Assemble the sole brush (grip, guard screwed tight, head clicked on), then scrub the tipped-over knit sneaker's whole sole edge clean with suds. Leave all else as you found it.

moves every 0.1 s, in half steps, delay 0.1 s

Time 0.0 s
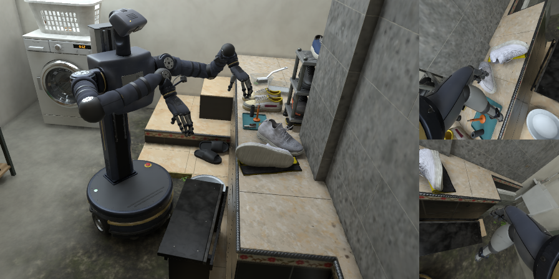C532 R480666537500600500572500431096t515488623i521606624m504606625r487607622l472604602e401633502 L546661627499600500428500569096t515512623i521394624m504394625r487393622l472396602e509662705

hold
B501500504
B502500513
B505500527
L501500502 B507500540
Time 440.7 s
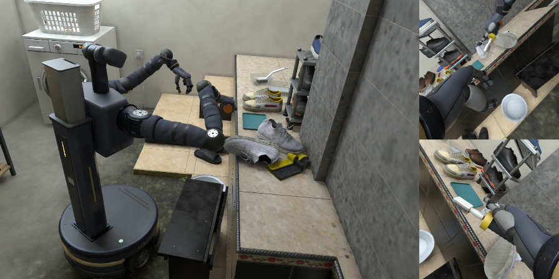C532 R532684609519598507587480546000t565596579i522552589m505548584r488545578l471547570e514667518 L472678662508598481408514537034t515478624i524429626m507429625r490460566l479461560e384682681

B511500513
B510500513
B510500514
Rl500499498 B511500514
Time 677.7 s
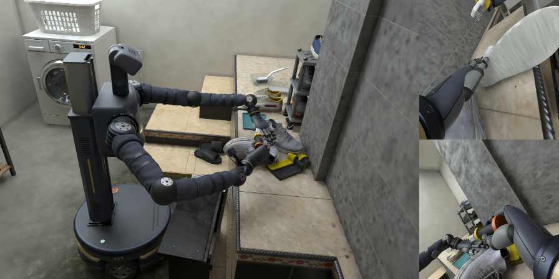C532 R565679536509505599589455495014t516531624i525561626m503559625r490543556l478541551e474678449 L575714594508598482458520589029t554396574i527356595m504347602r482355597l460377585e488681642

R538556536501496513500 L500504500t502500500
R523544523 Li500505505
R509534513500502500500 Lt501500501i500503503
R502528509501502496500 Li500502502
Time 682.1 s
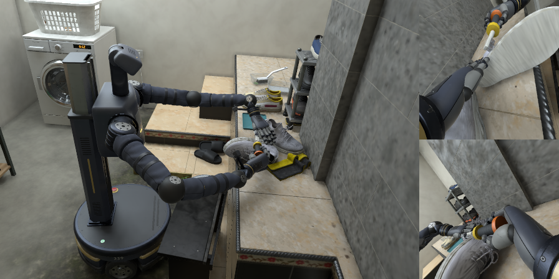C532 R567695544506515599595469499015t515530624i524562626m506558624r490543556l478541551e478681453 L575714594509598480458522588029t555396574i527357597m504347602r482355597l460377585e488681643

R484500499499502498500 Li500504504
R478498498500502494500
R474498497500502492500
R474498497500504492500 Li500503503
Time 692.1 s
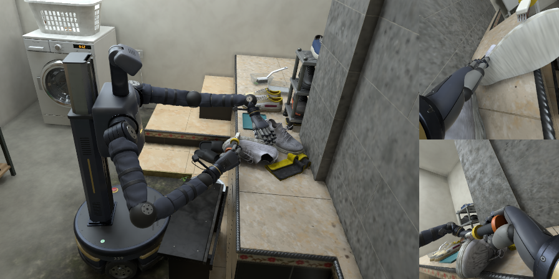C532 R538691543533507594570431481010t511533623i527562625m505554624r490543556l478541551e454703445 L575714594509598480458522588029t557396574i527357597m504347602r482355597l460377585e488681642

R506442479482496499500 L500498500
R510444465480498498500 L500488500t496499501
R516452452480502498500 L498470501i500506506
R522462446479506500500t513532485i493471486m501496499 L491452502i500504504
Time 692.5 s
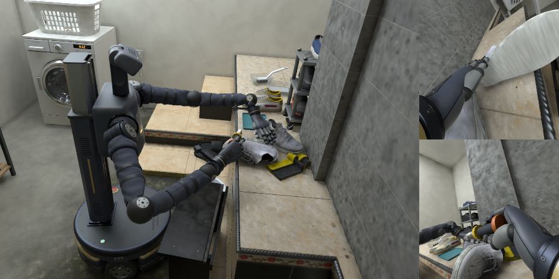C532 R540679537531520593569428492010t512533623i526562625m505554624r490543556l478541551e453692440 L575712594508598481458521588027t554396574i527361601m504347602r482355597l460377585e488680642

R526472437479510502500 L479442502t501500500i500498499
R529480429479514502500 L463446504t502501500i500495496
R532486426479518502500m500499499 L448452508i500495495
R531488428480522503500t506533484m500501500 L439460510t501500500i500496496
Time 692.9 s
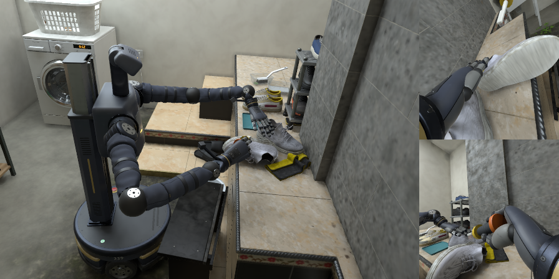C532 R546675522538535585569428498011t518532624i524564626m506552623r490543556l478541551e449679435 L569701595509598482458520589028t556396575i527359600m504347602r482355597l460377585e486678649

R525492443487520502500 L448472508
R517496461491516502500 L463480506t501500500
R515496471493514502500 L472486504t500500499e488496526
R513496470493514502500 L474486503t500500499
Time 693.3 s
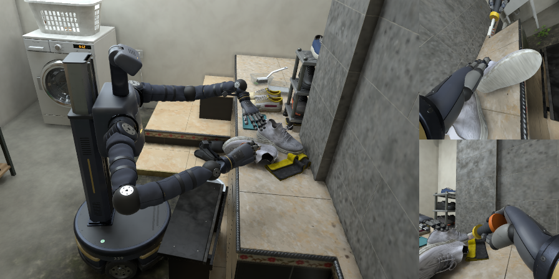C532 R552673511549544576570429496011t518532624i523564626m506553623r490543556l478541551e445676433 L559695596509598482458520589030t556396574i527356597m504347602r482355597l460377585e482680659

R514496465493516502500t505533485m500501501 L470482504t498499500
R521494454494524500500 L459476505t494498501
R527492441494532500500 L452472507t498499501
R531492430494540500500 L459476507t499500500
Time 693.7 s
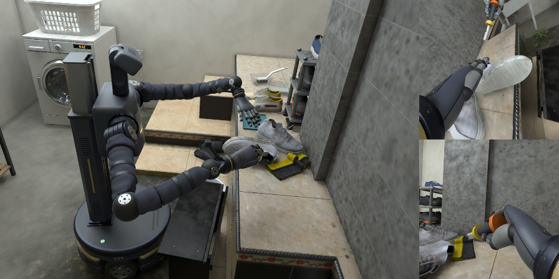C532 R556673502559548565570430488011t517532624i523564626m506553624r490543556l478541551e444684434 L552690597509598482458520589029t554395574i527356597m504347602r482355597l460377585e478680665

R531490428496546499500 L469484506t501500500
R531492428501548496500 L483492501t502501500
R532492430504548495500 Lt503501500
R531492434504548493500t505533485 Lt501500500
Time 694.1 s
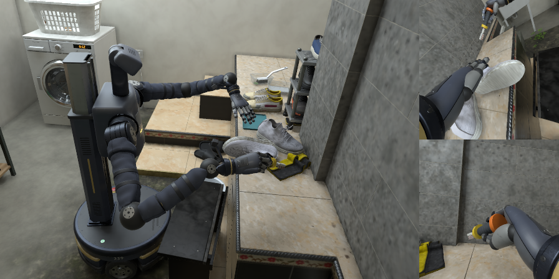C532 R564671485577548541562429467011t517532624i523564626m506553624r490543556l478541551e446701441 L546687598508598482458520589029t555396574i527356597m504347602r482355597l460377585e476680670

R528492437507548491500
R527494443507546490500
R528492448508542488500
R526492451510540488500 L499500502
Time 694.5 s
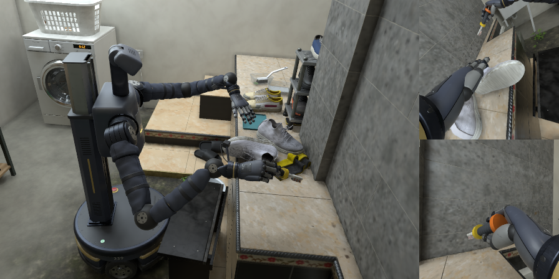C532 R571670470590542515542428445011t516533623i524564626m506554624r490543556l478541551e455717455 L546687598508598482458520589029t556396574i527356597m504347602r482355597l460377585e476680670

R525492457510538486500
R523492463508534486500e543522567
R520492468506528487500e538512557
R513494483504518493500e526506541
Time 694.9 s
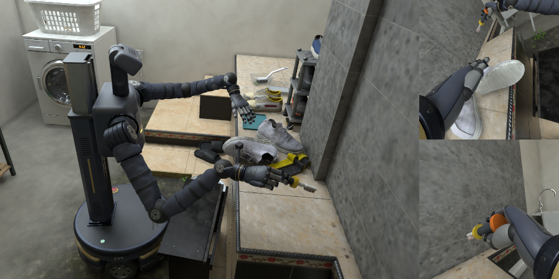C532 R576670459594533492519430431011t515533623i524564626m506554624r490543556l478541551e464724470 L546687598508598482458520589029t556396574i527356597m504347602r482355597l460377585e476680670

R505496497501508496500
hold
hold
hold
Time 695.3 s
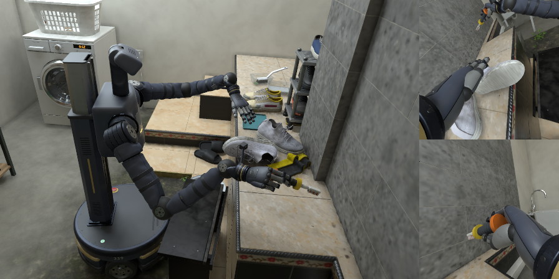C532 R577669457594531487513430430011t515533623i524564626m506554624r490543556l478541551e467725476 L546687598508598482458520589029t556396574i527356597m504347602r482355597l460377585e476680670

hold
hold
R499496502
hold
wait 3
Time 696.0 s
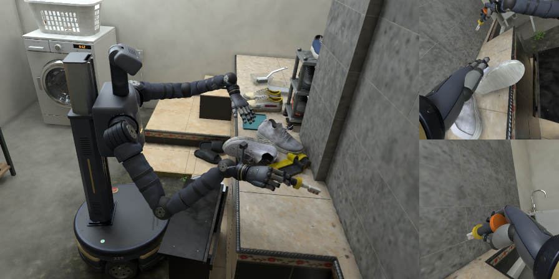C532 R577669458594531487513430430011t515533623i524564626m506554624r490543556l478541551e468725476 L546687598508598482458520589029t556396574i527356597m504347602r482355597l460377585e476680670

B499500502
B498500505
B497500508
B497500510
B496500512
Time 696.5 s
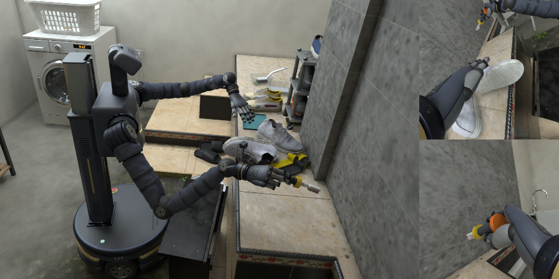C532 R578669460594531489514430430011t515533623i524564626m506554624r490543556l478541551e468725477 L545687600508598482457520588029t556396574i527356597m504347602r482355597l460377585e474680670

B495500514
Rt505532485 B494500515
B494500516
B494500516
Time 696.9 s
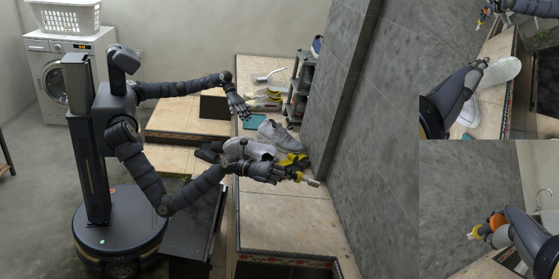C532 R580669467595531492517430430011t515533623i524564626m506554624r490543556l478541551e470725479 L541687606509598482454520586029t556396574i527356597m504347602r482355597l460377585e467680673

B494500517
B494500517
B494500516
B494500514
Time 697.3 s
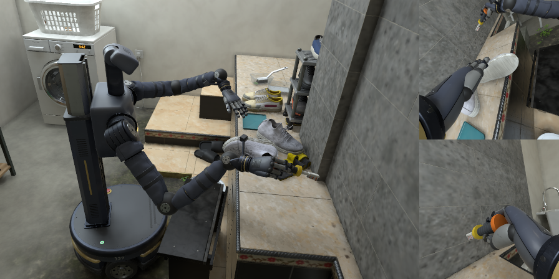C532 R582669476595531497521430431011t514533623i524564626m506554624r490543556l478541551e471725483 L536687612510598483449520584029t556396574i527356597m504347602r482355597l460377585e459680676

B495500512
B496500510
B497500508
Rt508532485m500498499 B498500506
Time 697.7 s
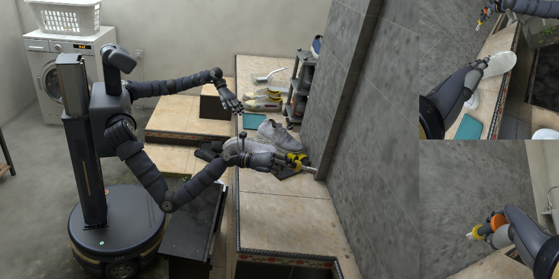C532 R583669483595531501523430432011t514533623i524564626m506554624r490543556l478541551e472725485 L532687617511598483446520582029t556396574i527356597m504347602r482355597l460377585e453680678

B499500504
hold
B499500502
B498500504
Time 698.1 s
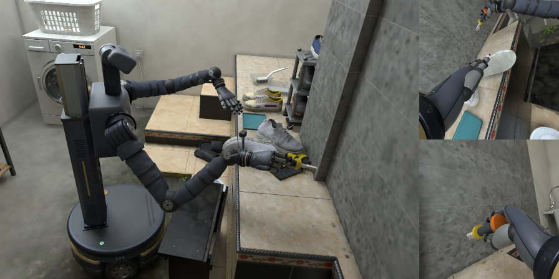C532 R583669485595531502524430433011t514533623i524564626m505554624r490543556l478541551e473725486 L531687619511598483445520581029t556396574i527356597m504347602r482355597l460377585e450680679

B497500507
B497500510
B496500512
B495500514
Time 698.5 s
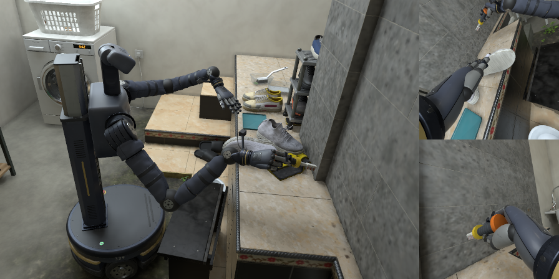C532 R584669488595531504525430433011t514533623i524564626m505554624r490543556l478541551e473725488 L529687622511598484443520580029t556396574i527356597m504347602r482355597l460377585e447680680

B494500515
B494500516
B494500516
B494500517
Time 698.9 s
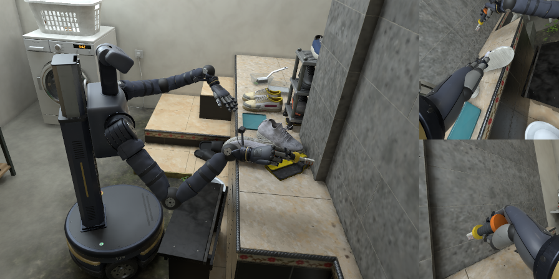C532 R585669496595531508528430434011t514533623i524564626m505554624r490543556l478541551e474725491 L524687627512598484440520577029t556396574i527356597m504347602r482355597l460377585e440680682

B494500517
B494500516
B494500514
B495500513
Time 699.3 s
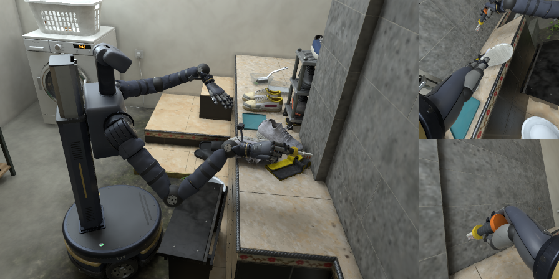C532 R585669506594531513532430436011t514533623i524564626m505554624r490543556l478541551e475725494 L518687633513598485436520574029t556396574i527356597m504347602r482355597l460377585e431680683

B496500512
B496500510
B497500507
B498500504
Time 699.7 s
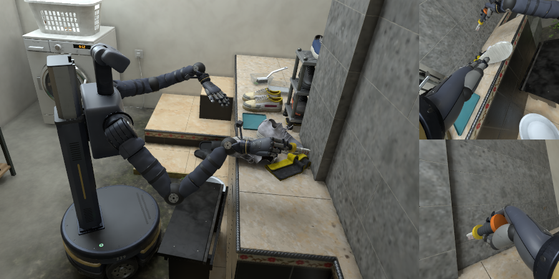C532 R585669512594531516534430437011t514533623i524564626m505554624r490543556l478541551e476725497 L513687637513598485433520572029t556396574i527356597m504347602r482355597l460377585e425680684

hold
B500500501
Rt509532485 B499500503
B498500506
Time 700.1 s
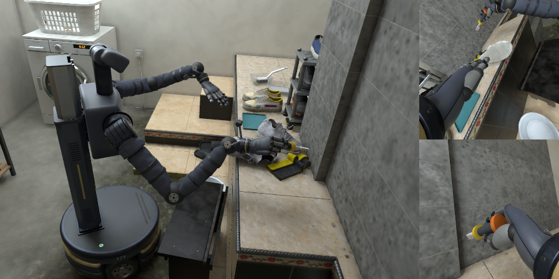C532 R585669514594531517534430437011t514533623i524564626m505554624r490543556l478541551e476725498 L512687638513598485433520571029t556396574i527356597m504347602r482355597l460377585e423680684

B497500509
B496500511
B495500513
B495500514
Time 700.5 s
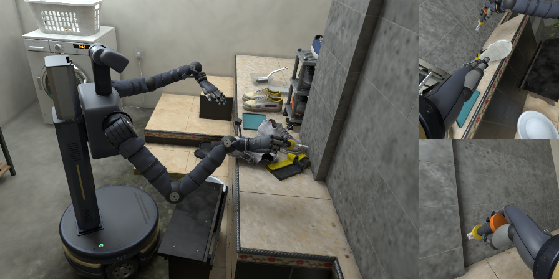C532 R585669518593531519536430438011t515533623i524564626m505554624r490543556l478541551e476725499 L509687641514598486431520570029t556396574i527356597m504347602r482355597l460377585e419680685

B494500516
B494500516
B494500517
B494500517
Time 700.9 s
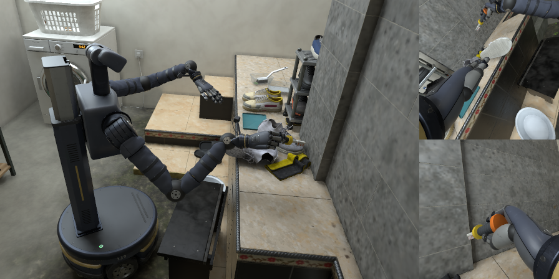C532 R585669527592531524539430440011t515533623i524564626m505554624r490543556l478541551e477725503 L503687645514598486428520566029t556396574i527356597m504347602r482355597l460377585e411680685

B494500516
B494500515
B494500514
B495500513
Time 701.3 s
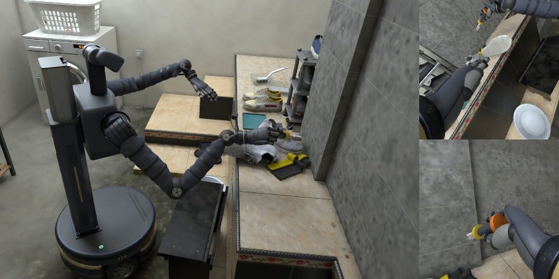C532 R584669535591531528542430442011t515533623i524564626m505554624r490543556l478541551e477725506 L497687650515598487425520563029t556396574i527356597m504347602r482355597l460377585e403680685

B496500510
B497500508
B498500505
B499500503
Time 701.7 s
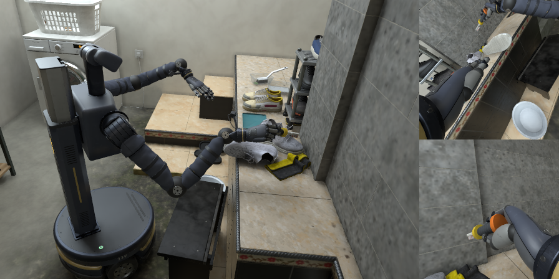C532 R583669541590531531544430443011t515533623i524564626m505554624r490543556l478541551e477725509 L492687653516598487423520560029t556396574i527356597m504347602r482355597l460377585e397680685

hold
Rt507532485 B499500502
B498500505
B497500508
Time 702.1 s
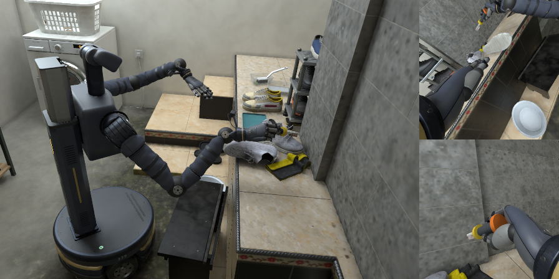C532 R583669543590531532544430443011t515533623i524564626m505554624r490543556l478541551e477725509 L491687654516598487422520560029t556396574i527356597m504347602r482355597l460377585e396680685

B497500510
B496500512
B495500514
B494500515
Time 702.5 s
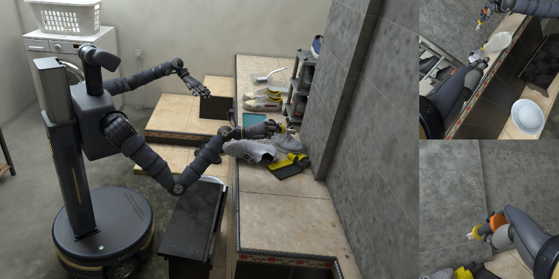C532 R582669548589531534546430445011t515533623i524564626m505554624r490543556l478541551e477725511 L487687656516598488421520557029t556396574i527356597m504347602r482355597l460377585e391680685

B494500516
B494500517
B494500517
B494500516
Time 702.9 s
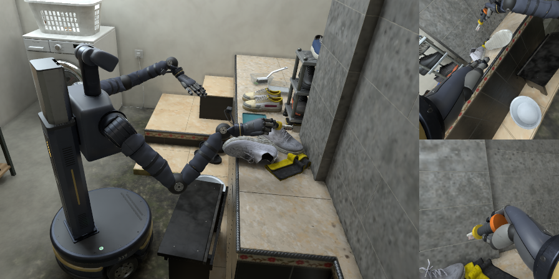C532 R580669556587531539548430447011t515533623i524564626m505554624r490543556l478541551e477725515 L480687660516598489418520554029t556396574i527356597m504347602r482355597l460377585e382680684

B494500515
B494500515
B495500513
B496500511
